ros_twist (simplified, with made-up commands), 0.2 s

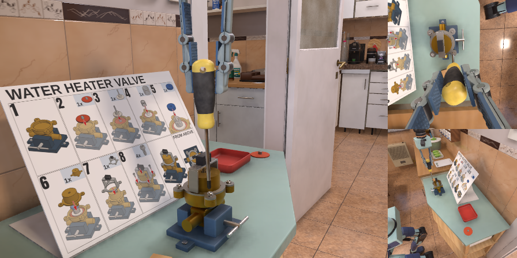R 446 263 1116, 1 0 -100, -100 -7 -1, 33. Base. Camera 239 718 1157, 44 -87 -23, -90 -44 -3

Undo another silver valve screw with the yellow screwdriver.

twist: {linear: {x: -0.003, y: -0.004, z: -0.010}, angular: {x: 0.03, y: 0.03, z: -0.85}}
gripper: {position: 0.023}
cmd_vel: {linear: {x: 0.000, y: 0.000}, angular: {z: 0.00}}
